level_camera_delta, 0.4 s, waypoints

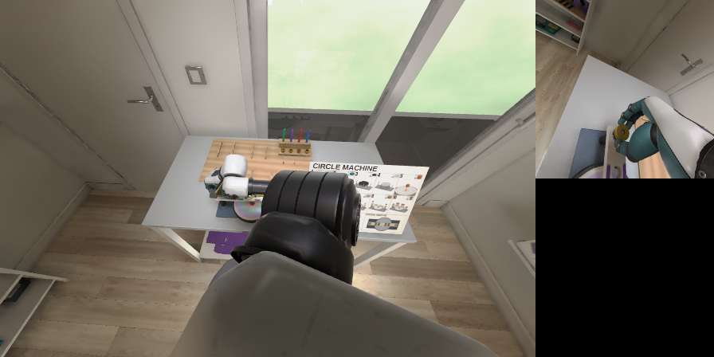R -205 628 398, 0 100 0, -90 0 43, 23, tips 15 28 124, 24 65 125, 6 66 125, -10 43 56, -22 42 51. Base. Head -67 53. Camera 1549, 0 80 60, 100 0 0

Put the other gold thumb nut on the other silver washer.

R500500500500500500527t500481500i500518500m500518500r500498503l501498503 B500500500 E500500
